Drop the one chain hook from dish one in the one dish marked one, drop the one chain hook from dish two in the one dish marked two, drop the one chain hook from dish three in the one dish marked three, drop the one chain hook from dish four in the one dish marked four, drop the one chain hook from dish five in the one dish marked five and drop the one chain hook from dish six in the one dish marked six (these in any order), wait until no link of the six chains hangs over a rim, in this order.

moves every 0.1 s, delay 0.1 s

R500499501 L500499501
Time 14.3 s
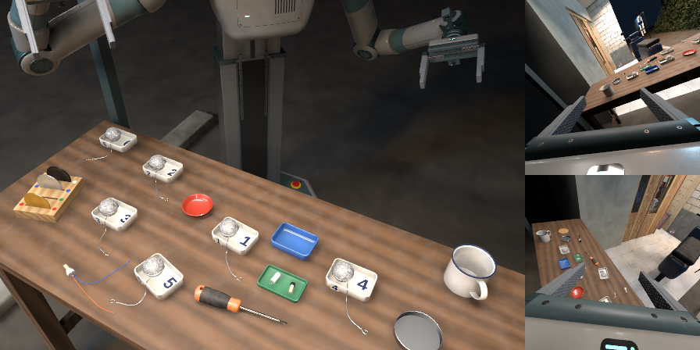C542 R410594443533557424409497459128e351629515 L626645501468519407414534537128e600672621

R500496501 L500497501
R500489501e500490500 L500490501e501491500
R500480501e500481500 L500481501e501482500
R501473501e500474500 L500473501e501475500
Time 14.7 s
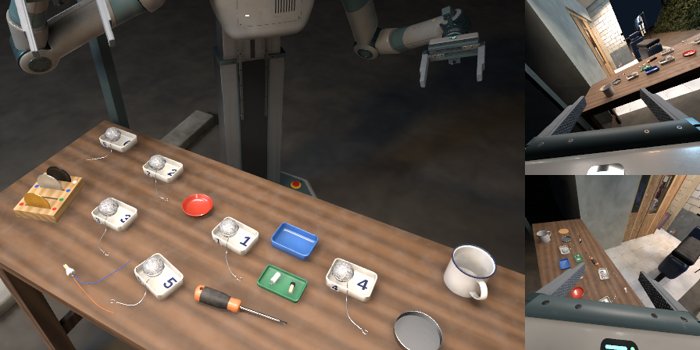C542 R410591442533557424409498459128e351626515 L625642501468519407414534537128e600669621

R501471502e500472500 L500472501e500473500
R501475502e501476501 L501475501e498474500
R500483501e502485501 L501484501e498482500
R500492501
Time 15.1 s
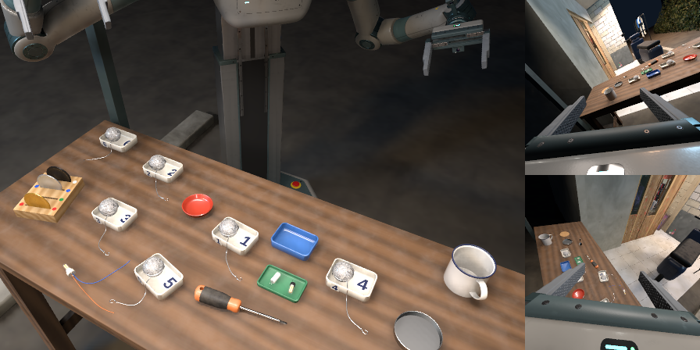C542 R410583443533557424409497459128e351617515 L626634501468519407414534537128e600661621

hold
hold
hold
B502504499
L500499501 B508512495
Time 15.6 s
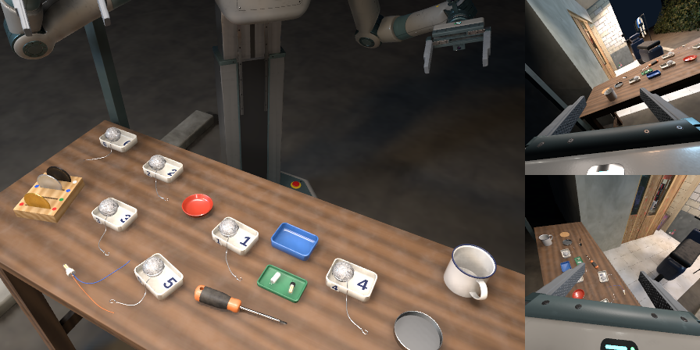C542 R410582443533557424409497459128e352617515 L626633501468519407414534537128e601660621

B515522491
B522532488
B527540485
B532546482
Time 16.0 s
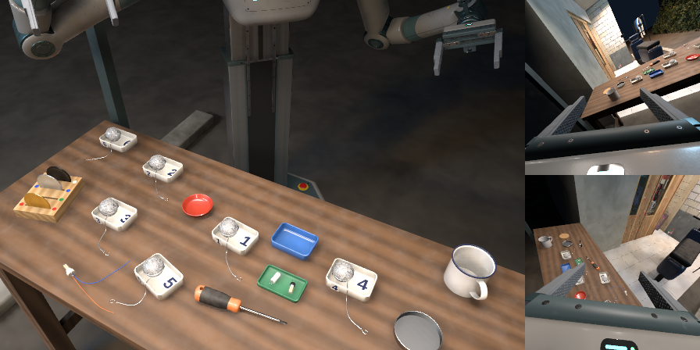C542 R418582442531556423408498462128e364616515 L635633493465519408415535540128e617660612

B535550480
B536552479
B535551479
B533548480
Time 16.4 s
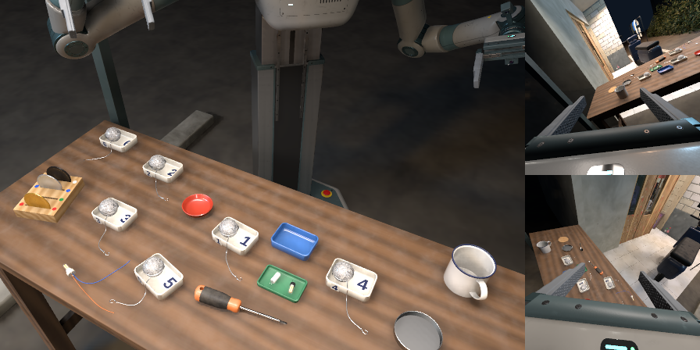C542 R436582437526557422406497467128e387617514 L656633475459519411417534545128e645660595

B529543483
B525537486
B519528489
B512518492
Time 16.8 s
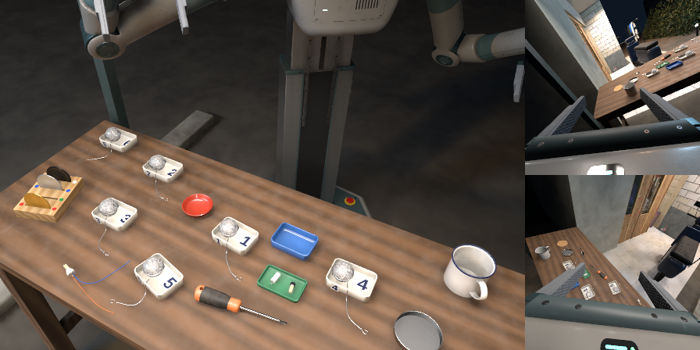C542 R450582433521557421404497472128e403617513 L672633460455519413420534549128e664660582

B505508496
B501507490
B498514474
B497523457
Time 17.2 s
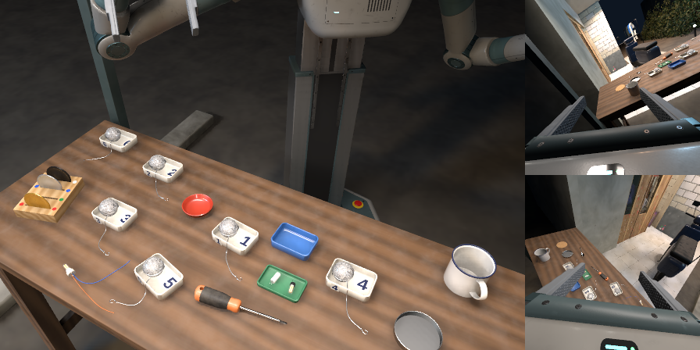C542 R450583435519557420403498475128e406617519 L673633456452519414421535551128e670660577

B497528448
B497528449
B498522460
B499512477
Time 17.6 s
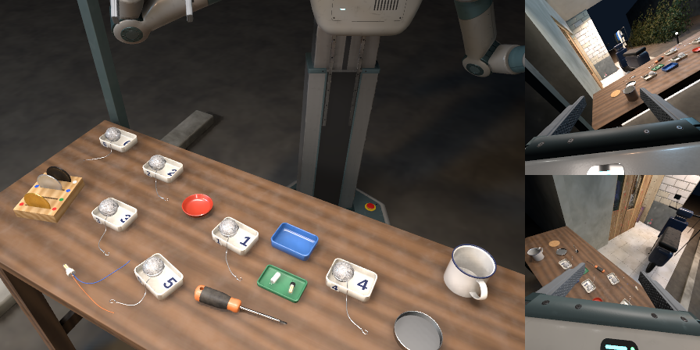C542 R448582455507557418401497489128e414617544 L671633442440519422430534562128e684660563

hold
hold
hold
hold
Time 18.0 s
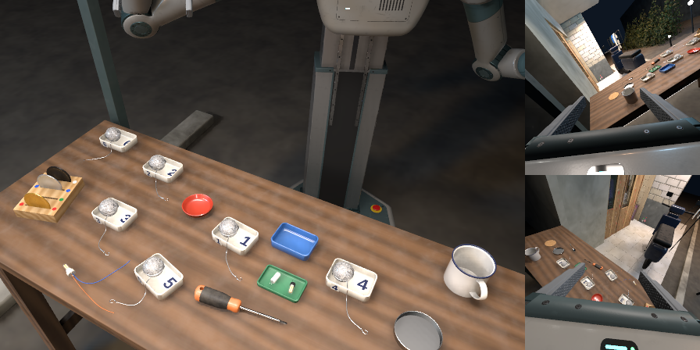C542 R445582458505557418400498492128e415617546 L668633440438519424432534564128e685660562

hold
hold
hold
hold
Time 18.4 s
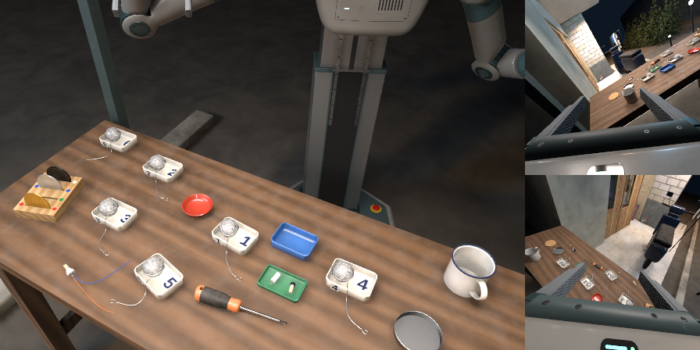C542 R446582458505557418400497492128e415617546 L669633440438519424431534564128e685660562

R500501501500500500460
R500509501501499500460
R499520501502499500460
R497539500503498500466
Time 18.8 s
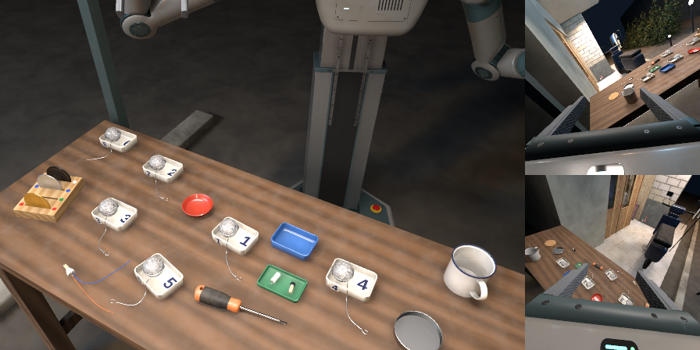C542 R446584458506557418400497491088e416619546 L669633440438519424431534564128e685660562

R496555500505497501500e525541524
R495566500506496501500e530541535
R494569501506496501500e532539538
R494571502506496501500
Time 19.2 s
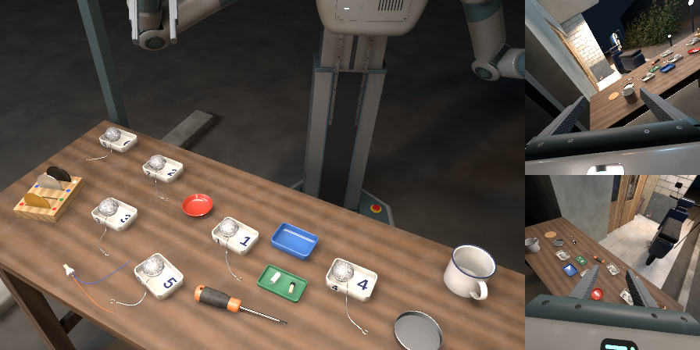C542 R444602457508562422401498488064e426633556 L669633440438519424431534564128e685660562

R494571501506496501500
R494571500507497501500
R494572500507497501500
R494572501507496501500
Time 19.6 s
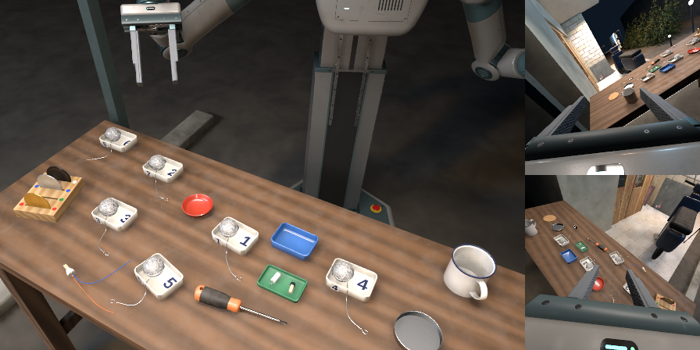C542 R442627457511567427402498483064e438645564 L669633440438519424431534564128e685660562

R494572501506496501500
R494571501506496501500
R494571500506497501500
R494571500507497501500
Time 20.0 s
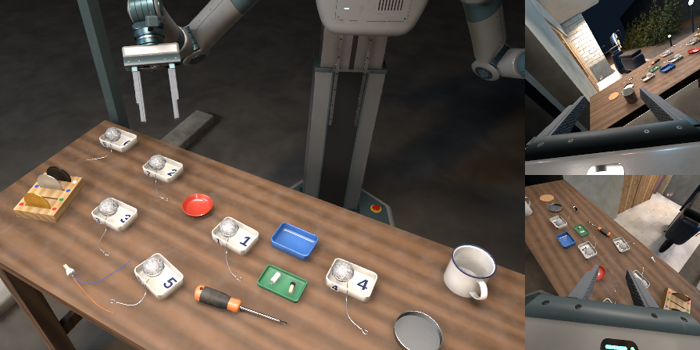C542 R440651457515572433403499478064e448652570 L669633440438519424431534564128e685660562

R494571500507496501500
R493570500506496501500
R491567501505497501500e515510501
R489554501504498501500e513509499
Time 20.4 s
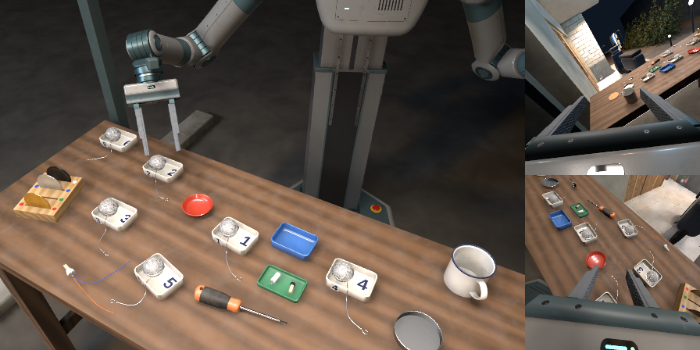C542 R438675457517577439404500473064e453655572 L669633440438519424431534564128e685660562

R489539500e510507498
R492521500e505504499
R496510500e502502500
hold
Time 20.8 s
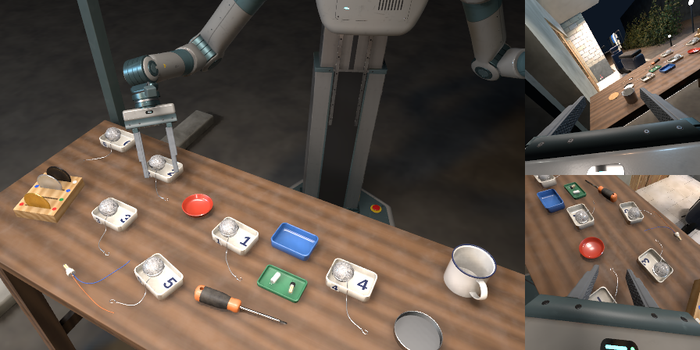C542 R434688457518579441404501472064e455657571 L669633440438519424431534564128e685660562

hold
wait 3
R500498501
hold
R501498501
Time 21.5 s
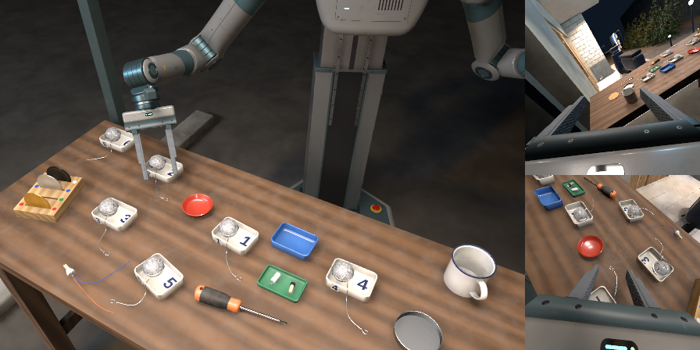C542 R434689457517579441404500472064e455657571 L669633440438519424431534564128e685660562

hold
hold
hold
R499503498499500500460
R498508495499500500460
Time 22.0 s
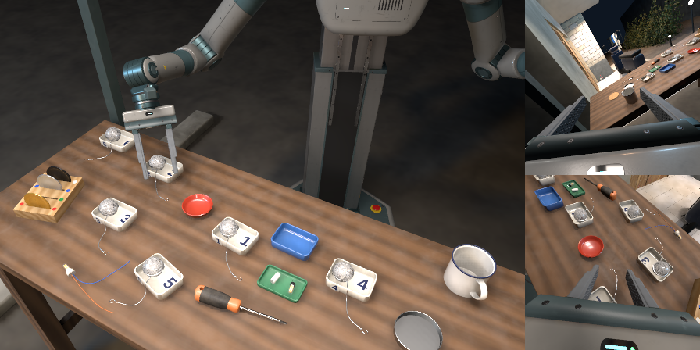C542 R434689457517579441404500472064e455657571 L669633440438519424431534564128e685660562

R497514491500500500460
R496519489500500500480
R496518489
R496516491
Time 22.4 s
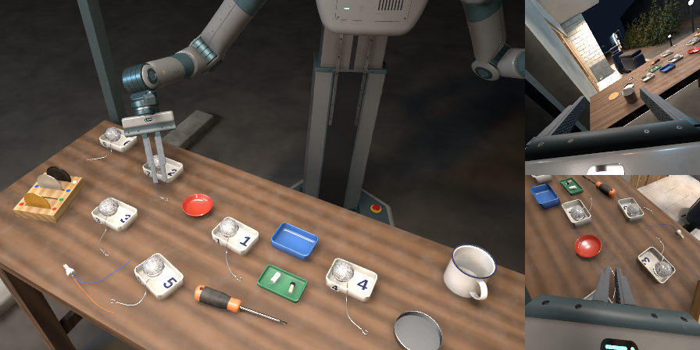C542 R433694453517579441404500472011e456658568 L669633440438519424431534564128e685660562

R498513495
R499511498
R500511500
R500510500
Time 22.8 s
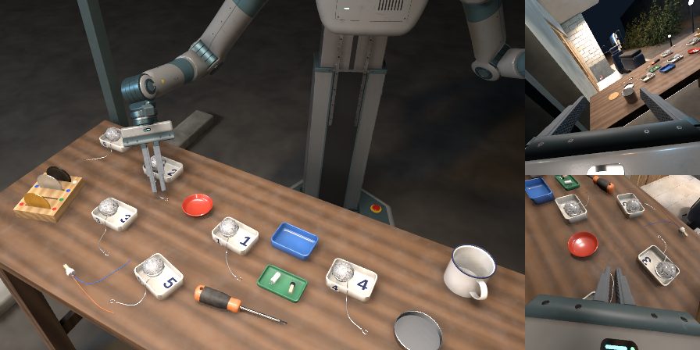C542 R432698451517579441404500472011e456659567 L669633440438519424431534564128e685660562

R500507501
hold
R500501501
hold
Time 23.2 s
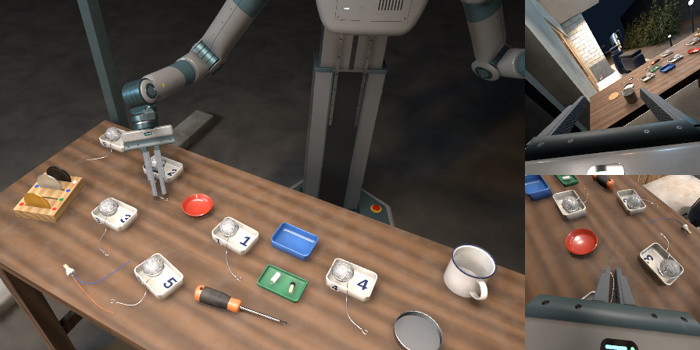C542 R432701451517579441404500472011e457660567 L669633440438519424431534564128e685660562

hold
hold
R500501500
R500503500
hold
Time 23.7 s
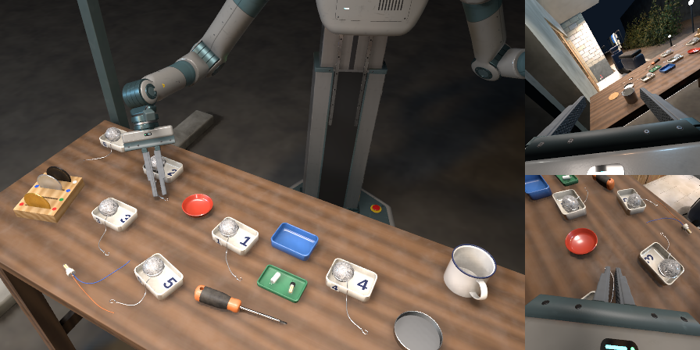C542 R432701451517579441404500472011e457660567 L669633440438519424431534564128e685660562

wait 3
R500502501
R500503501
R501504501
hold
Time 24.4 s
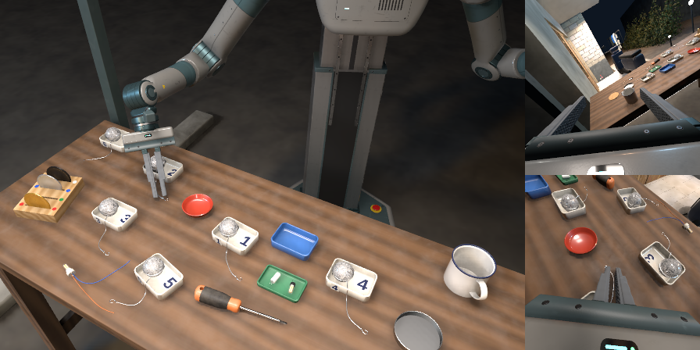C542 R432702451517578440404500472011e457660567 L669633440438519424431534564128e685660562

hold
R500502501
R500500501
hold
hold
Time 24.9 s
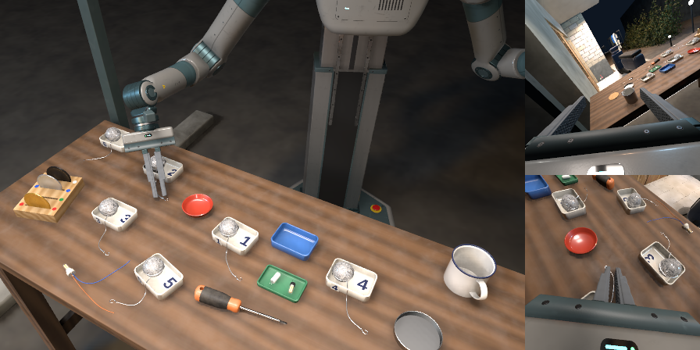C542 R432702451517578440404500472011e457660567 L669633440438519424431534564128e685660562

hold
R501500501500500501497
hold
R500500501500501500497
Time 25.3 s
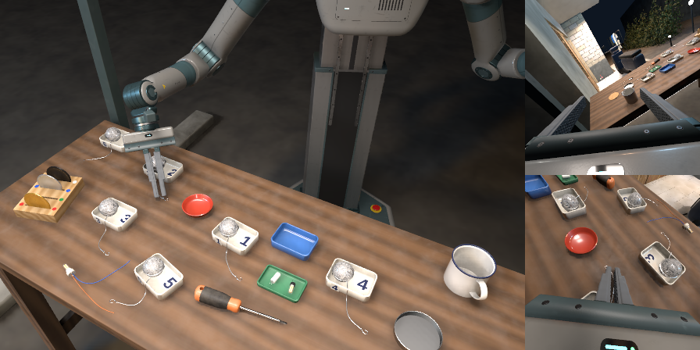C542 R433702451517579441404499472007e458660567 L669633440438519424431534564128e685660562

hold
R499500500500500500500
hold
hold
hold
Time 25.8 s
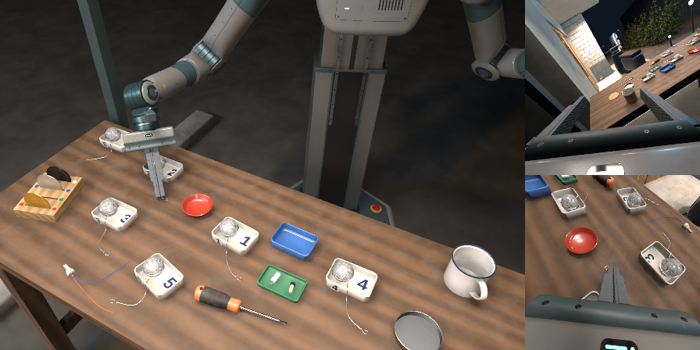C542 R433702452517579441404500472001e458660567 L669633440438519424431534564128e685660562

R500491501e500500499
R500482503
R499466507500502500500
R498454513500503500500
R497446521501505500500
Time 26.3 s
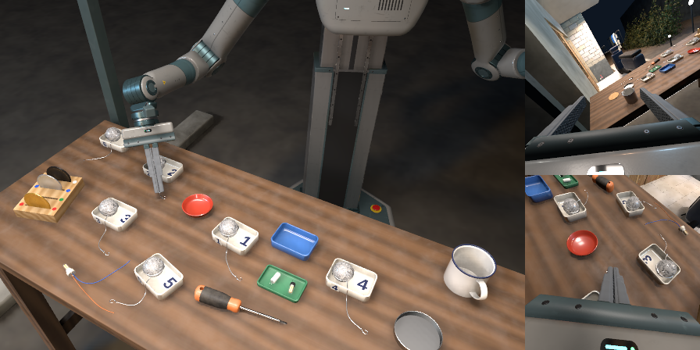C542 R432695453516579441404500474001e456658569 L669633440438519424431534564128e685660562

R499447529501507500500e493488521
R505456540502508500500e505492529
R511468547501508500500
R513480543501507500500
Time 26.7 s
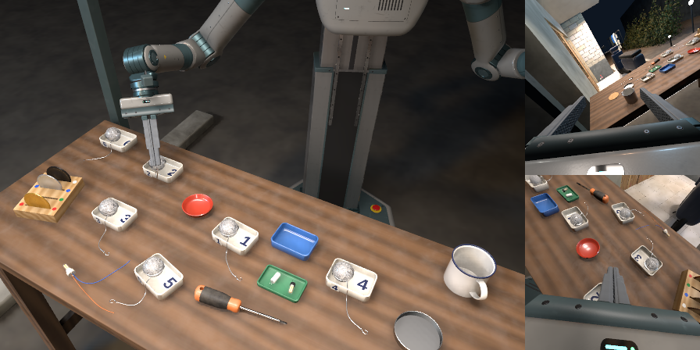C542 R432678463511580441402500482001e456655578 L669633440438519424431534564128e685660562

R512489533501505500500
R508495519
hold
R501500503
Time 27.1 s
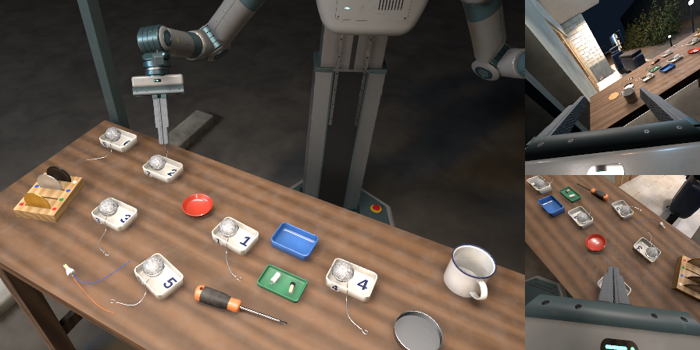C542 R436674474507580441401499487001e461654585 L669633440438519424431534564128e685660562

hold
hold
hold
hold
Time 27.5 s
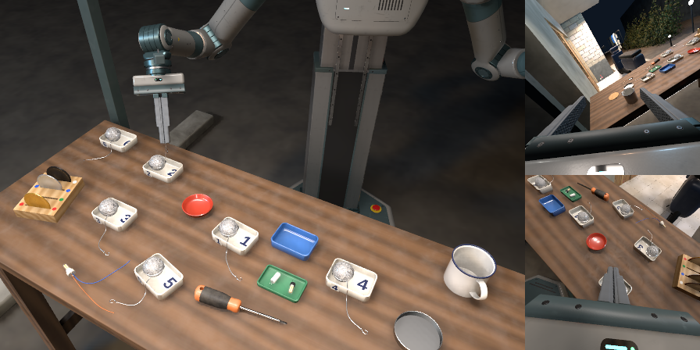C542 R436674474507580441401500487001e461654586 L669633440438519424431534564128e685660562

hold
hold
R500507500
R500515500
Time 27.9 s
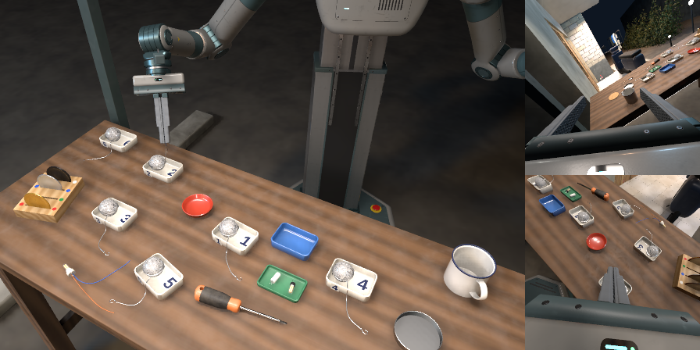C542 R436675474507580441401500487001e461654586 L669633440438519424431534564128e685660562

R500527500500500499500
R501536501
R500539501
R501536501
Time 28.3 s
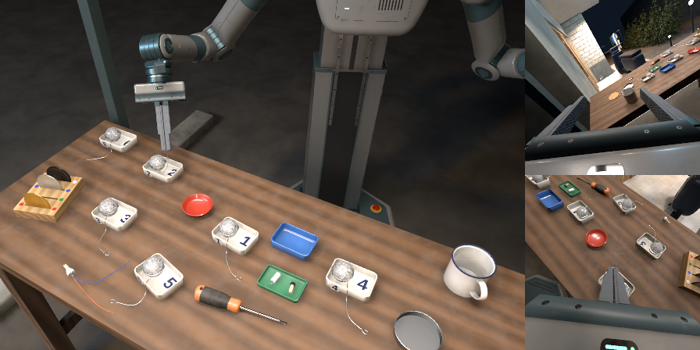C542 R436684474508580441401500487001e466657587 L669633440438519424431534564128e685660562

R500529500
R500522500
R500514501
hold
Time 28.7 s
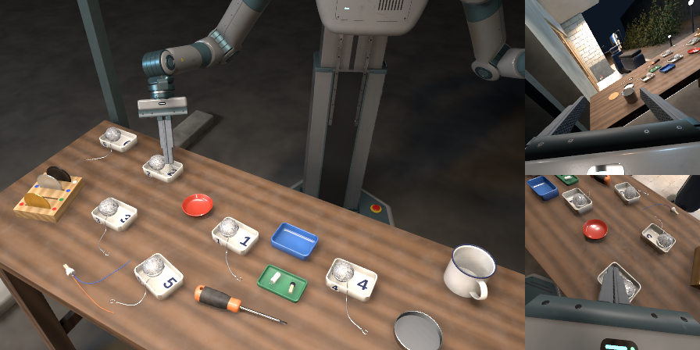C542 R436694474508580441401501487001e470658587 L669633440438519424431534564128e685660562

hold
hold
hold
hold
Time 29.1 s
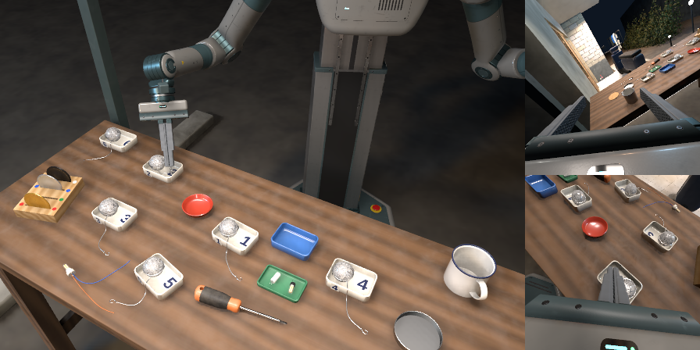C542 R436695474508580441401500487001e470658587 L669633440438519424431534564128e685660562

hold
R500499500500500500523
hold
hold
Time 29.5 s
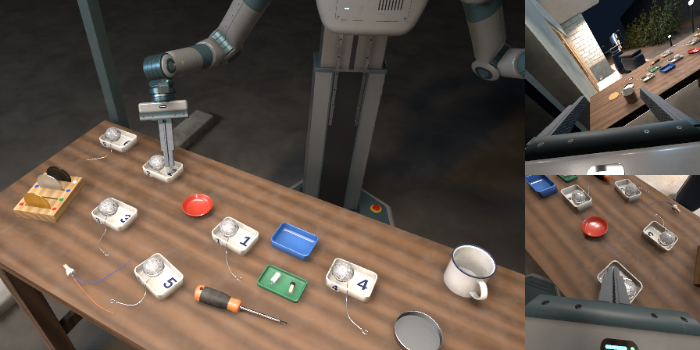C542 R436695474508580441401500487023e470658587 L669633440438519424431534564128e685660562

hold
R500497500
R500489500
R500477500e492497498
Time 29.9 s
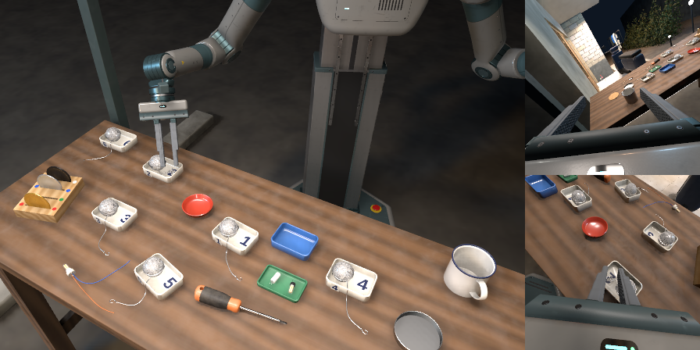C542 R436694474508580441401500487023e469658587 L669633440438519424431534564128e685660562

R500461500e484493497
R500452500e479491496
R500456500
R500468500
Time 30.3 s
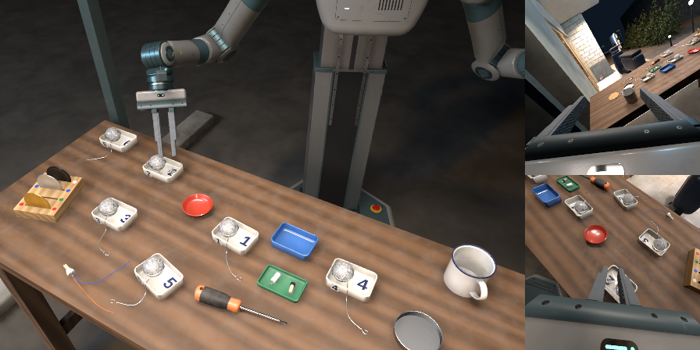C542 R436682474508580441401500487023e464656586 L669633440438519424431534564128e685660562

hold
R500493500
hold
hold
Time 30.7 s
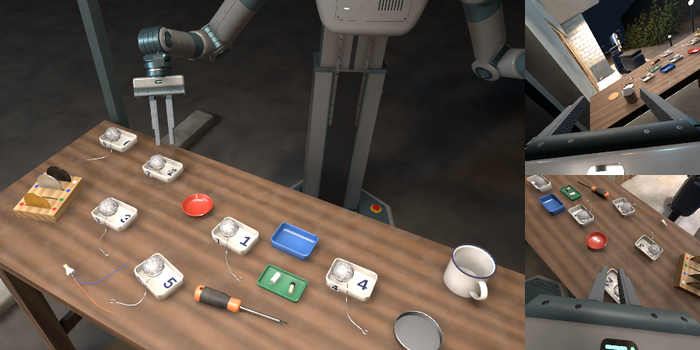C542 R436676474508580441401500487023e461654586 L669633440438519424431534564128e685660562

hold
R492501503500504500500
R482502506500509500500
R468505510499515500500
